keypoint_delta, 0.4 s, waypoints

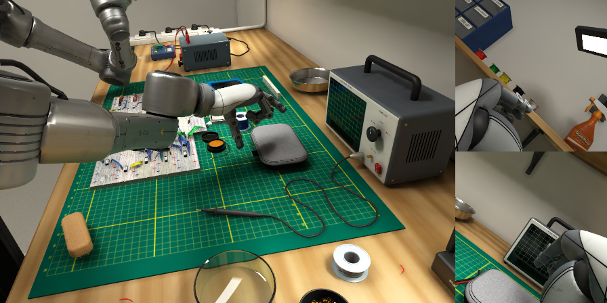R 46 348 650, 45 87 20, 83 -49 27, 74, tips 9 -10 133, 17 112 134, 7 47 80, -11 43 71. L -91 18 867, 84 -10 -53, -46 37 -81, 104, tips 9 10 133, 25 -112 135, 7 -113 135, -11 -113 131. Camera 1223, -4 53 84, 100 8 0

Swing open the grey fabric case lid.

R502502495503502490508495496t500500500m500500500r501500500 L500500500500500500500500500
